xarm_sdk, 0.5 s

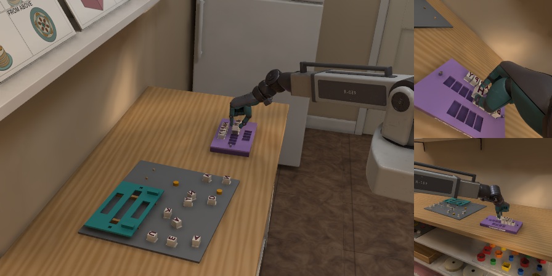R 648 -237 871, 12 2 -99, 98 19 12, 2, tips 15 31 122, 16 63 122, 7 32 70, -8 28 65, -17 31 57. Base. Camera 109 1528 1753, 31 -83 -46, -93 -37 5
arm.set_servo_cartesian([647.9, -236.8, 871.2, 173.1, -0.1, 100.8])
arm.set_gripper_position(19)
arm.move_thumb(15.2, 30.6, 121.5)
arm.move_index(15.6, 63.2, 122.3)
arm.move_middle(6.9, 32.1, 69.9)
arm.move_ring(-7.6, 27.9, 64.6)
arm.move_little(-16.8, 31.1, 56.7)
base.move(0.0, 0.0, 0.0)

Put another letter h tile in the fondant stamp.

arm.set_servo_cartesian([648.3, -235.1, 869.0, 173.3, -0.1, 100.5])
arm.set_gripper_position(0)
arm.move_thumb(16.0, 38.7, 119.3)
arm.move_index(16.7, 54.9, 120.5)
arm.move_middle(6.8, 32.0, 69.6)
arm.move_ring(-7.7, 28.0, 63.1)
arm.move_little(-16.4, 31.2, 57.4)
